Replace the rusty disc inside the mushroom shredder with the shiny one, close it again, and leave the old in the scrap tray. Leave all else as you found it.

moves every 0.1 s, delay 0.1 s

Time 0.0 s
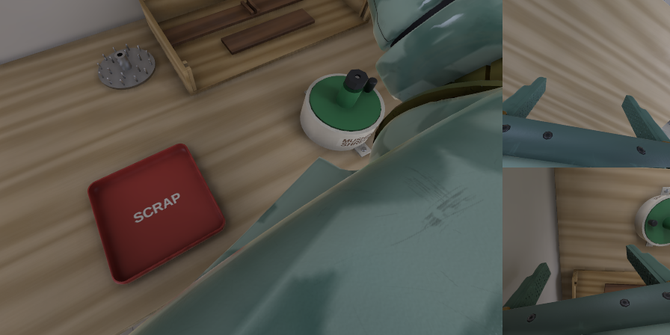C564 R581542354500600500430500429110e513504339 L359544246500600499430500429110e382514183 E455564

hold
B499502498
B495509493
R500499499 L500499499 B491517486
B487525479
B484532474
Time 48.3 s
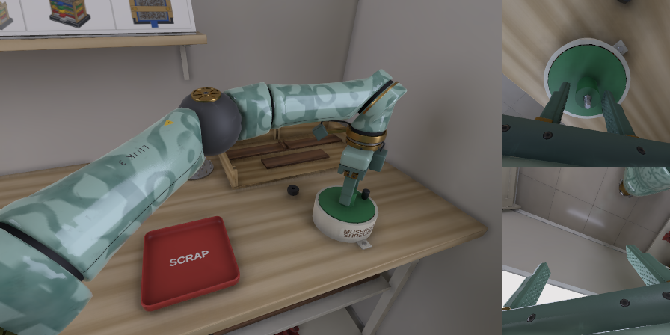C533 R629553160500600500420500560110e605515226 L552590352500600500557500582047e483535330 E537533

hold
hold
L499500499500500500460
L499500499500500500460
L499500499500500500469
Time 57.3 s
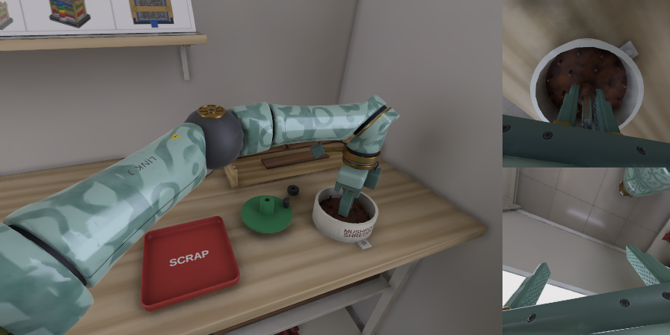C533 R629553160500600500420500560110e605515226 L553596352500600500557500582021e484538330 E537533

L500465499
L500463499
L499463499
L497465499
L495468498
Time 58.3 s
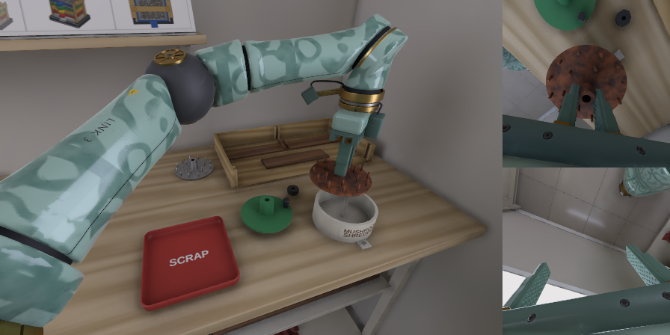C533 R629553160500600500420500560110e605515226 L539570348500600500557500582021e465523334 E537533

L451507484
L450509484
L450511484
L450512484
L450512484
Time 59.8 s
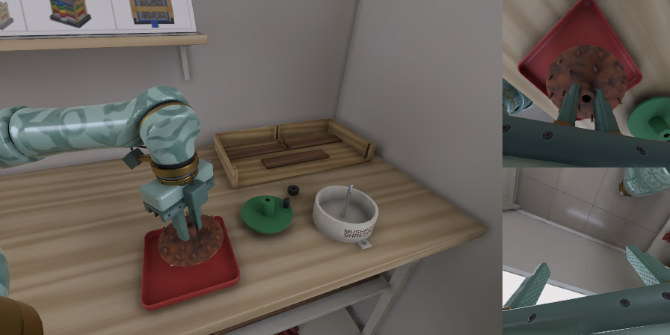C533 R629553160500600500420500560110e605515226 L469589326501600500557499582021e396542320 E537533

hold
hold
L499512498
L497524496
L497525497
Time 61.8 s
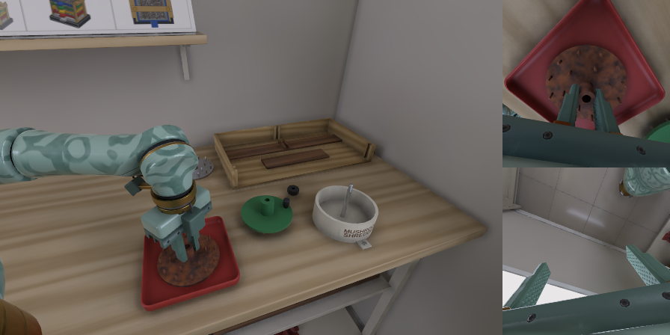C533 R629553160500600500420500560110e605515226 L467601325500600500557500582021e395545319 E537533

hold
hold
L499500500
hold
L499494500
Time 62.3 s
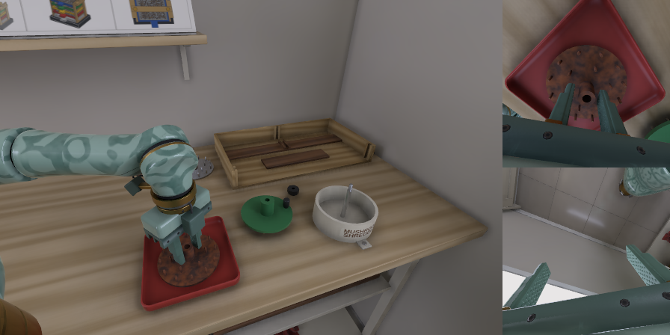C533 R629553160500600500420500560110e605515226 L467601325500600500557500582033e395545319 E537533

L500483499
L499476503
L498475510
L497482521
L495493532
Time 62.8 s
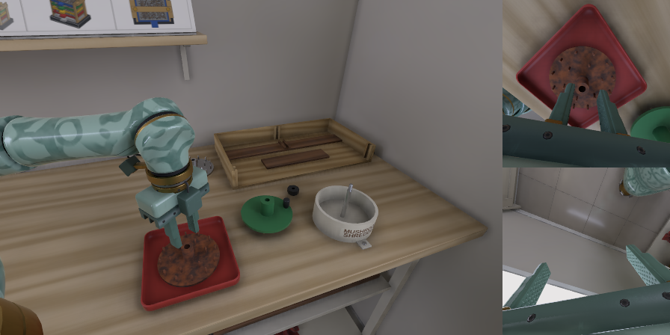C533 R629553160500600500420500560110e605515226 L467591330500600500557500582033e395543320 E537533

L493499542
L492501547
L492501551
L492501551
L492501552
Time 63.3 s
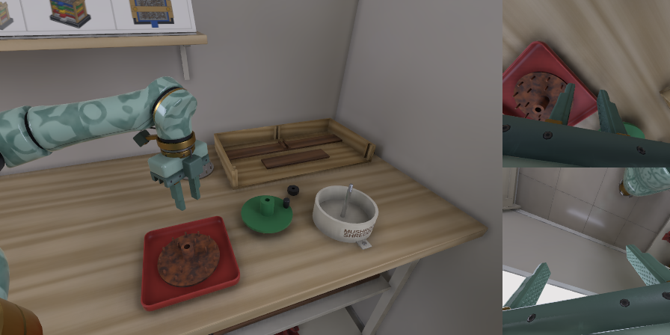C533 R629553160500600500420500560110e605515226 L463591356500600499557501582033e399542323 E537533

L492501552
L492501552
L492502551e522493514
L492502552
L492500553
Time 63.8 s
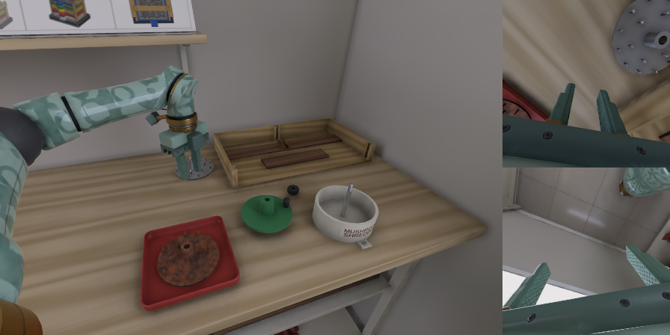C533 R629552160500600500420500560110e605514226 L459591384500600499557501582033e411539330 E537533

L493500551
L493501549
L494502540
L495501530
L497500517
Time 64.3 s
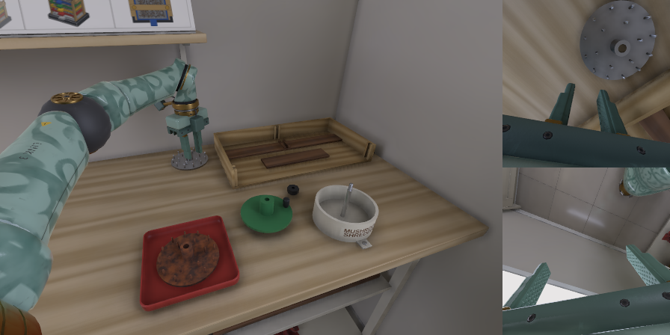C533 R629552160500600500420500560110e605514225 L456591407501600499557501582033e436538338 E537533

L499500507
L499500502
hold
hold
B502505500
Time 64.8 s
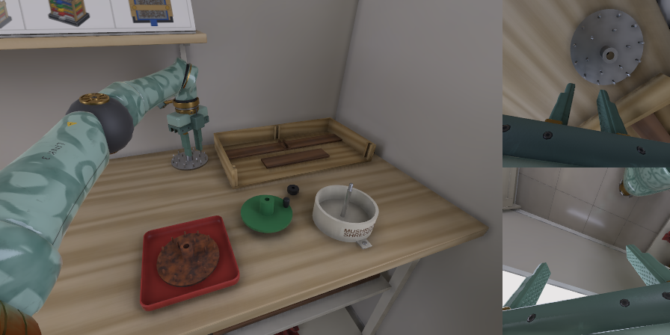C533 R629552160500600500420500560110e605514225 L455592409500600500557500582033e439539339 E537533

B506517500
B510529500
B511533500
L498501501 B509526501
B505512500
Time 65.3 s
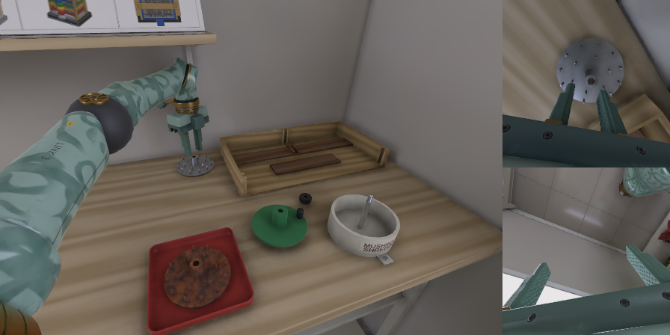C533 R629551160501600500420501560110e606514224 L456592409500600499557500582033e440539337 E537533

hold
hold
hold
hold
hold
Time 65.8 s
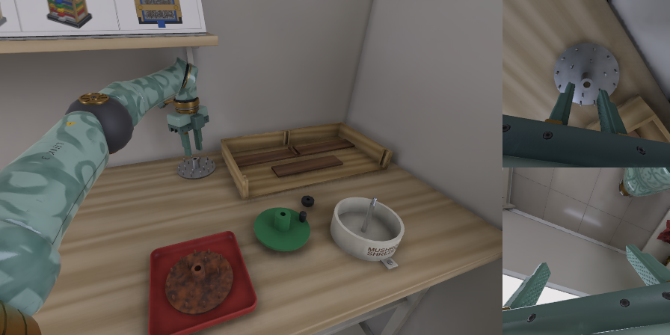C533 R629552160500600500420500560110e605514225 L455592409500600500557500582033e439539338 E537533

hold
hold
hold
hold
L500512499
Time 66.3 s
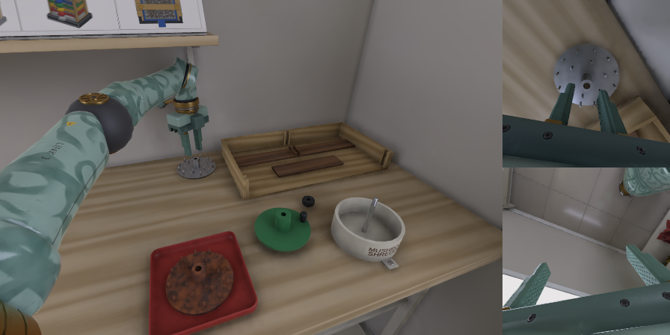C533 R629552160500600500420500560110e605514225 L455592409500600500557500582033e439539339 E537533

L501523499
L500525499
L500519500
L500510500
hold
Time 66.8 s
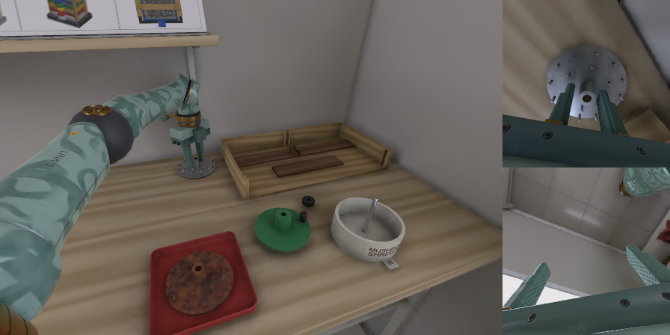C533 R629552160500600500420500560110e605514225 L456602409500600500557500582033e438544339 E537533

hold
L499499499500500500467
hold
L500499500
L500499500
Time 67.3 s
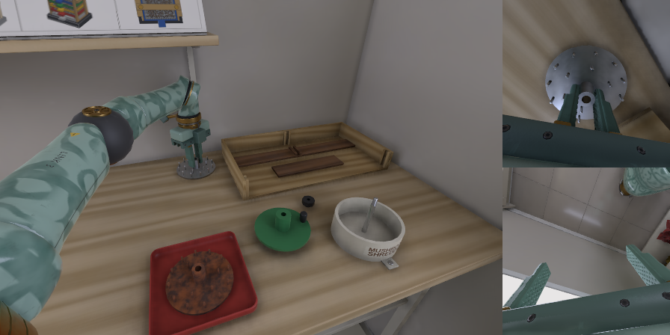C533 R629552160500600500420500560110e605514225 L456602409500600500557500582021e438544339 E537533

hold
hold
L501487496
L502477490
L505479477
L508488465
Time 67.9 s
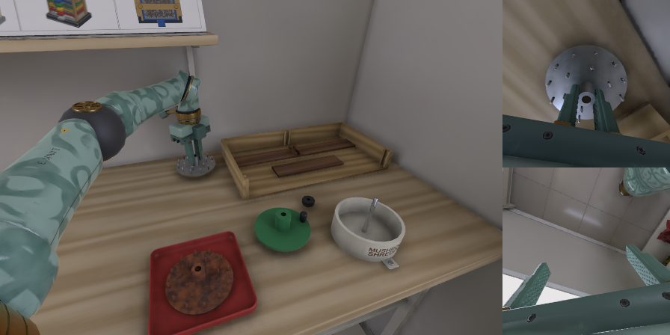C533 R629552160500600500420500560110e605514225 L456596406500600500557500582021e429540337 E537533

L511492455
L512493450
L513493448
L513493447
L513492448
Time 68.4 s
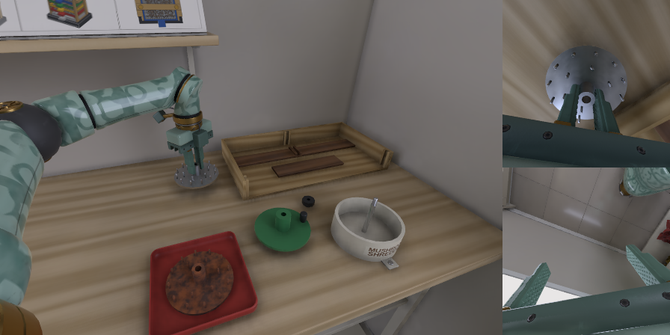C533 R629552160500600500420500560110e605514226 L463592381500600501557500582021e409540329 E537533

L513492450
L513489459
L515484470
L523481481
L533479488
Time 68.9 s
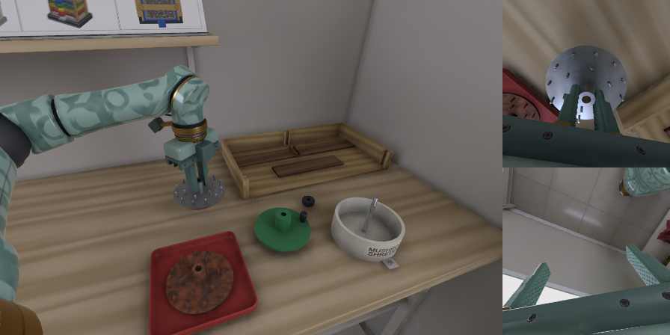C533 R629552160500600500420500560110e605514226 L470586359500600500557500582021e407539328 E537533

L541478491
L546478491
L549482490e541483514
L550487489e543487512
L551489489e545491510
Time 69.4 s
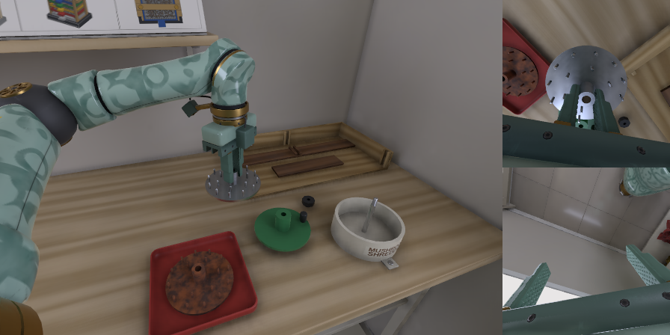C533 R629552160500600500420500560110e605514226 L494576354499600500557501582021e428531336 E537533

L552491490
L552492490
L552493489
L552492489
L552492490
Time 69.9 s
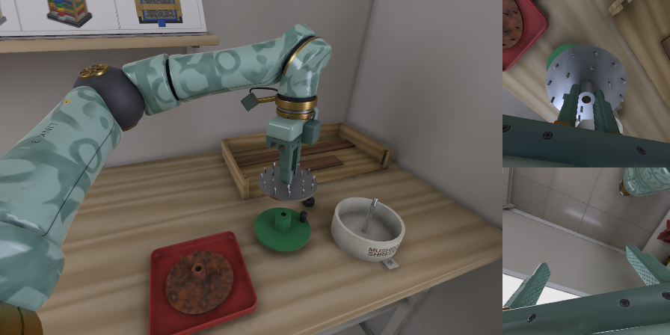C533 R629552160500600500420500560110e605514225 L523571347499600499557501582021e455527337 E537533

L552494490
L552496490
L549499490
L546502491
L536504494
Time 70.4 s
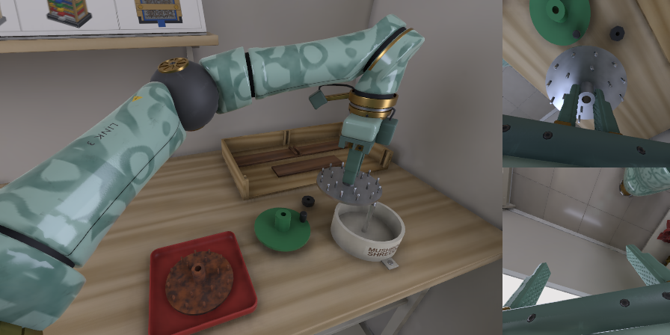C533 R629552160500600500420500560110e605514226 L551570342499600499557501582021e483526328 E537533

L524504496
L511502498
hold
hold
hold
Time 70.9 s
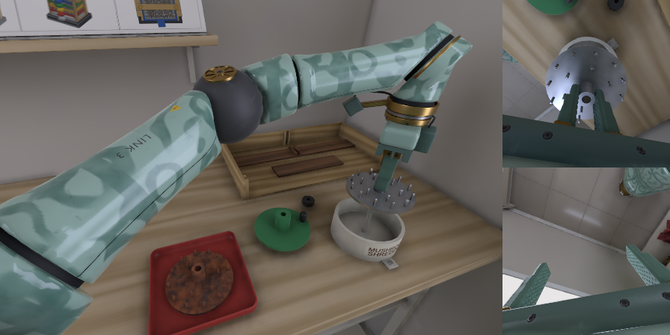C533 R629552160500600500420500560110e605514225 L560571340500600500557500582021e490527324 E537533

hold
L500505500
L500511500
L500512500
L500509500
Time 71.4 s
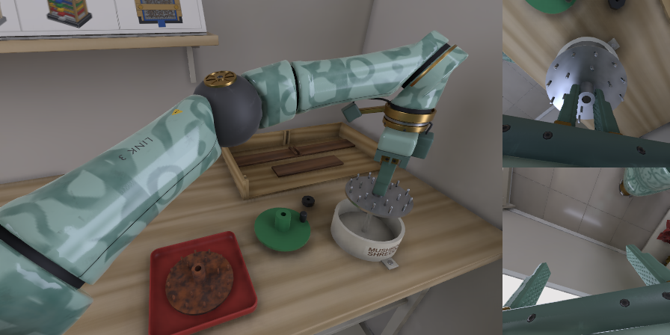C533 R629552160500600500420500560110e605514225 L560575340500600500557500582021e490528324 E537533

L500505499
hold
hold
hold
L499509500
L499520500
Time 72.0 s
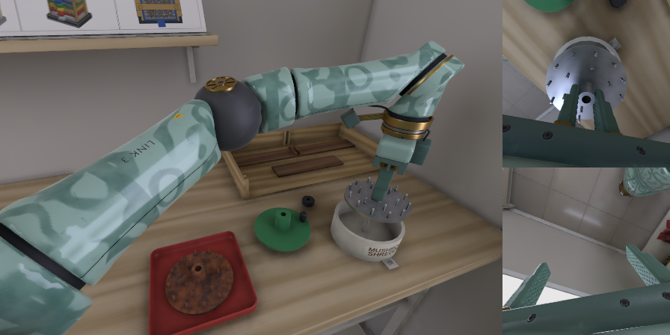C533 R629552160500600500420500560110e605514226 L561577340500600500557500582021e490531325 E537533

L499525500
L500526499
L500526499
L500526499
L500523499
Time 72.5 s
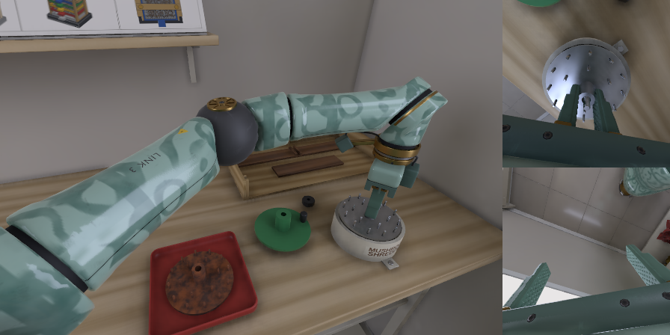C533 R629552160500600500420500560110e605514225 L561592340500600500557500582020e489540327 E537533

L500517499
L500512499
L500508499
L500504499
hold
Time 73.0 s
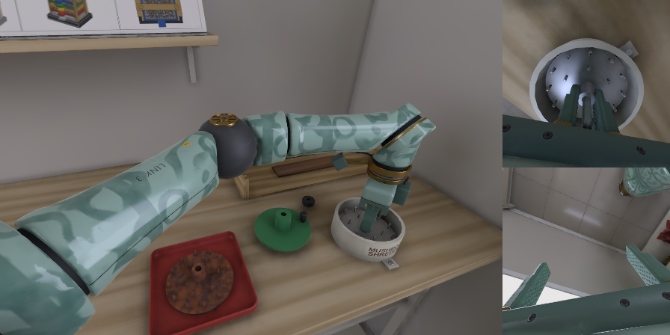C533 R629552160500600500420500560110e605514226 L561599340501600499557500582020e489543328 E537533

hold
L500499500500500500500
hold
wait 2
L500500499500500500513
hold
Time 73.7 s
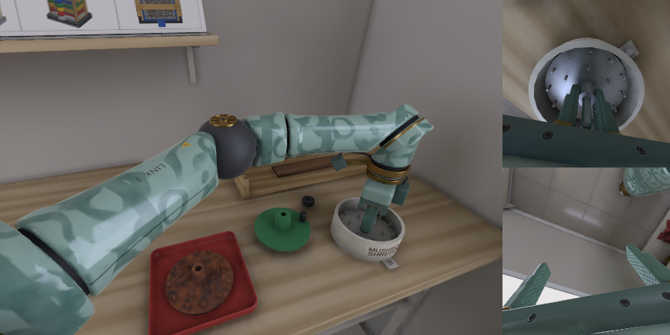C533 R629552160500600500420500560110e605514225 L561599340501600499558500582033e489543328 E537533

hold
hold
L499495500501500501500
L499485500
L499475499
L499469499
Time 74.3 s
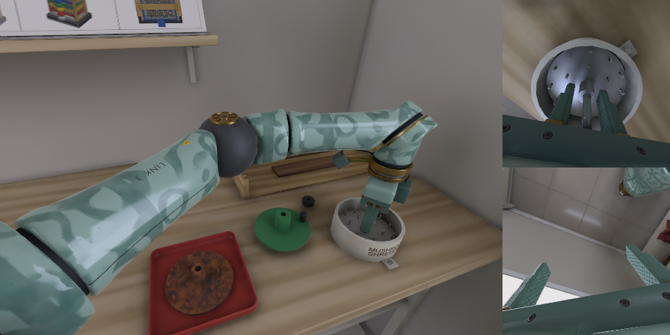C533 R629552160500600500420500560110e605514225 L560595340500600500557500582033e489540327 E537533

L500467500
L500466500
L497468499500500500514
L492471499
L484478500
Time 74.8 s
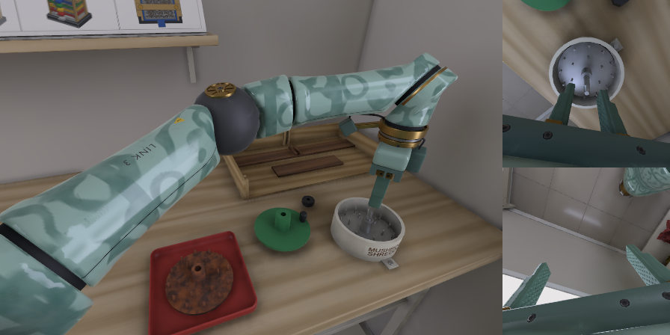C533 R629552160500600500420500560110e605514226 L560579340500600500557500582038e489531326 E537533

L473489500
L463499500
L456506500
L452511500
L451515500
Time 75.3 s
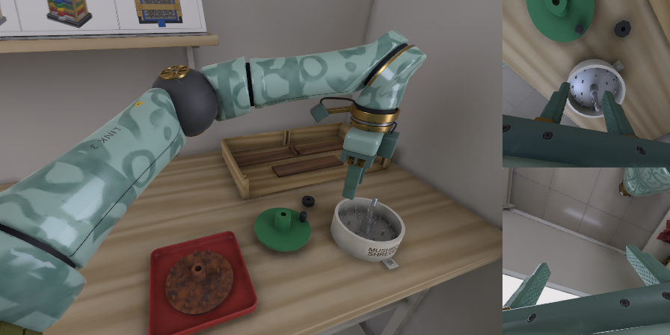C533 R629552160500600500420500560110e605514225 L542575340501600500558499582047e467529335 E537533

L453517500
L455518500
L460516500
L470511500
L481507500
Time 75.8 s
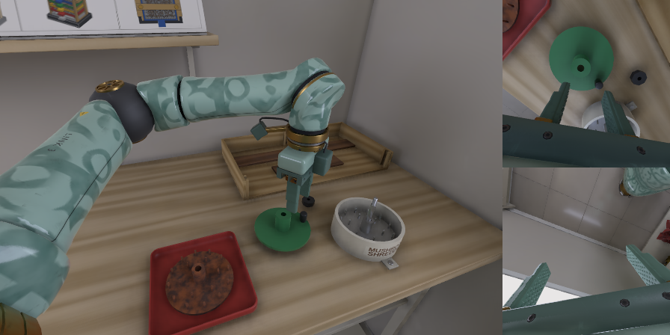C533 R629552160500600500420500560110e605514225 L518584341501600500558500582047e445535339 E537533

hold
L498501500
hold
hold
L500508499
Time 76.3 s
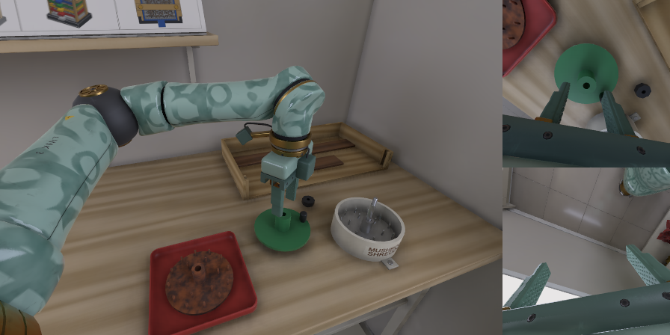C533 R629552160500600500420500560110e605514225 L515585341500600500558500582047e443536339 E537533

L500518499
L500522499
L500521500
L500516500501500500500
L500512499
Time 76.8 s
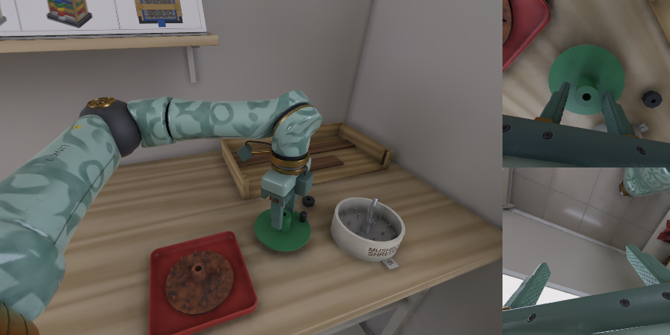C533 R629552160500600500420500560110e605514225 L515595341500600500557500582047e443541339 E537533

L500506499
hold
hold
L499499500500500500460
L499500500500500500460
L500500500500500500462
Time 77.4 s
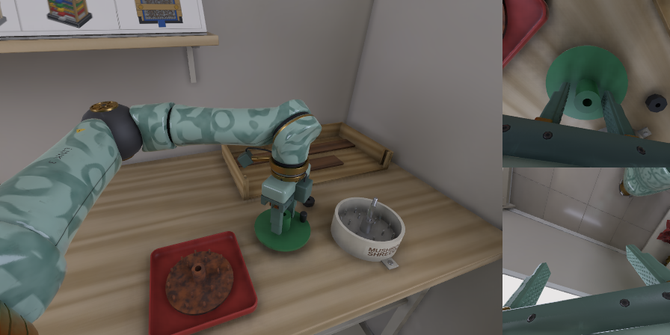C533 R629552160500600500420500560110e605514226 L515597341500600500558500582031e443542339 E537533

L500500500
hold
hold
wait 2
L501488500
L504476500
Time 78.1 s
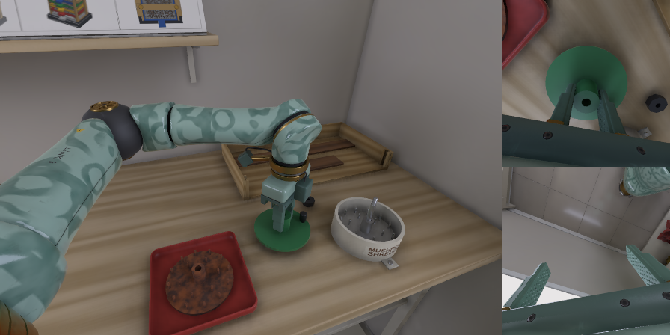C533 R629552160500600500420500560110e605514226 L515597341499600500558500582031e443541339 E537533

L512468499
L521463498
L527462499
L531462499
L533463499
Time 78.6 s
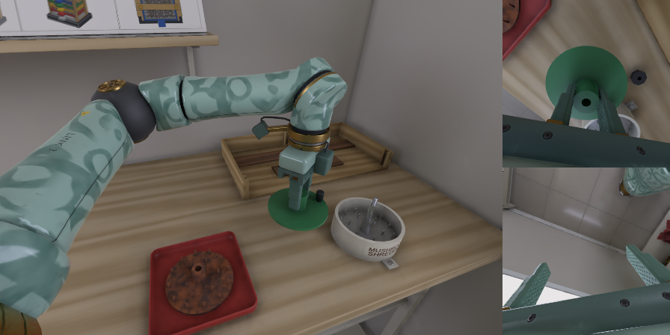C533 R629552160500600500420500560110e605514226 L525578340499600500558500582031e456530337 E537533

L535466499
L540475499
L544484499
L545494500
L542501500
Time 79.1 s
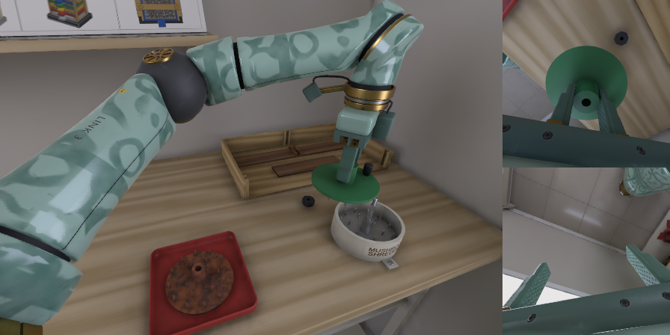C533 R629552160500600500420500560110e605514226 L547564340499600500558501582031e480522328 E537533

L532505500
L521505500
L510503501
L503501500
hold
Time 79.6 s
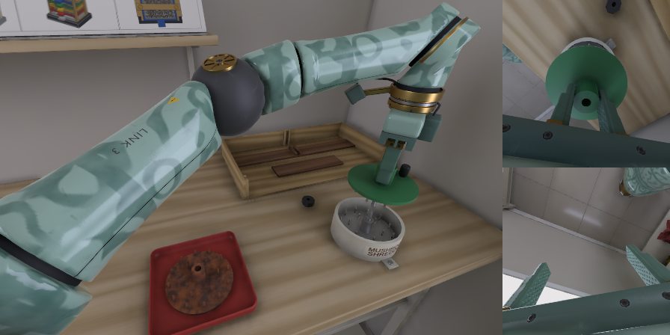C533 R629552160500600500420500560110e605514226 L560566340500600500558500582031e491523322 E537533

L499499500
L499500500
L500508500
L500516500
L500517500
L499515499
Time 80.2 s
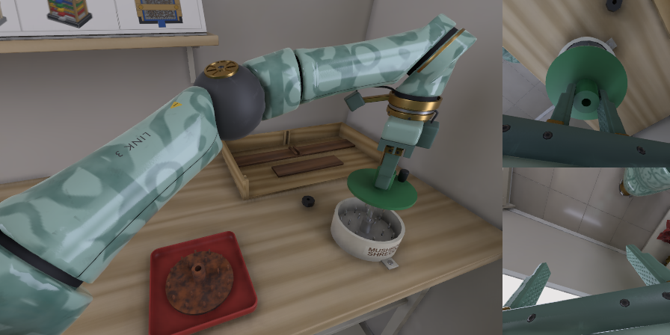C533 R629552160500600500420500560110e605514225 L560571340500600500557500582031e491527323 E537533

L499512499
L500509500
L500505500
hold
L499499499
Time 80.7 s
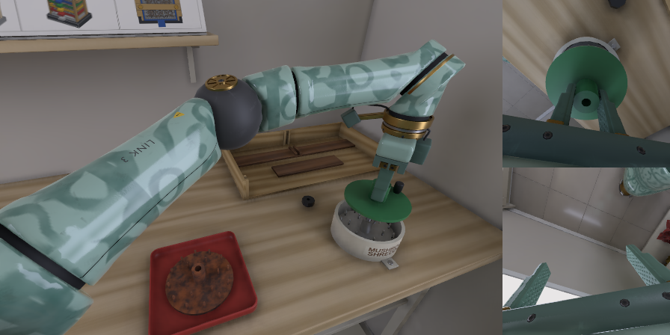C533 R629552160500600500420500560110e605514225 L560577340500600500558500582031e490529324 E537533

hold
L499500500
L500508500
L500517500
L499521500
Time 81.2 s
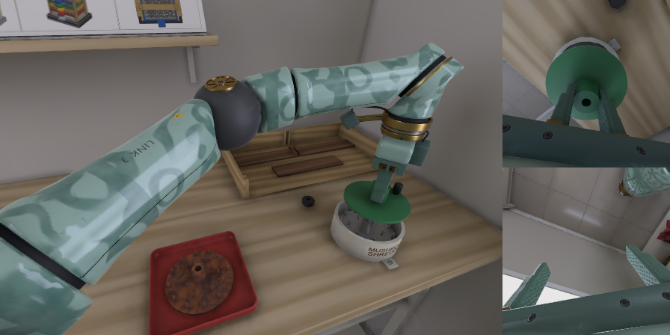C533 R629552160500600500420500560110e605514226 L561578340500600500558500582031e490530325 E537533

L500523499
L500517499
L500511499
L499509499
L500507499
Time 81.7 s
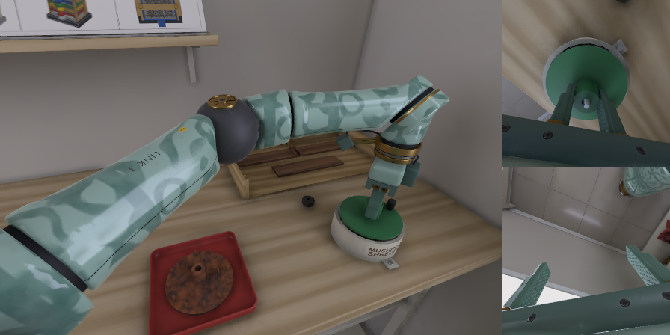C533 R629552160500600500420500560110e605514225 L560589340500600500557500582031e489537327 E537533

L500503499
hold
hold
L500499500
hold
hold
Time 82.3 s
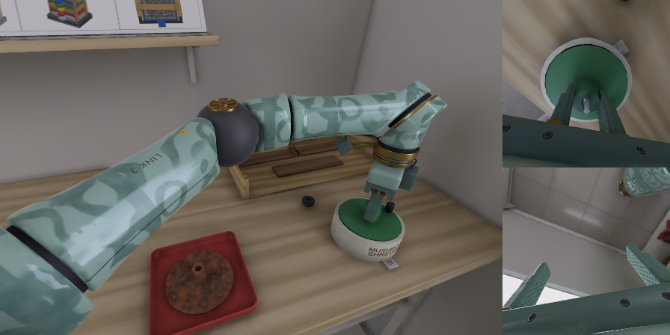C533 R629552160500600500420500560110e605514226 L560590340500600500558500582031e489537327 E537533

hold
L500500499500500500516
hold
hold
L499499500
L499495500
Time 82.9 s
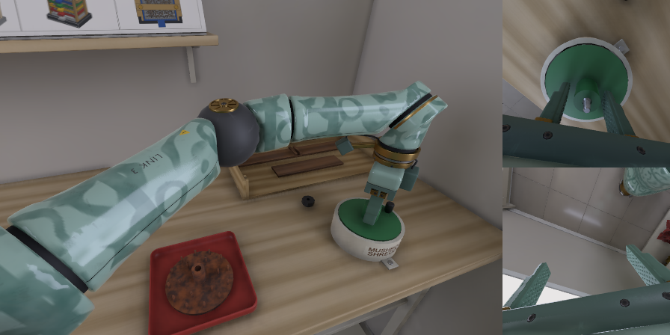C533 R629552160500600500420500560110e605514226 L561590340500600500558500582047e490537326 E537533

L499484499
L499473499
L499466500
L496468503500500500497
L489477510
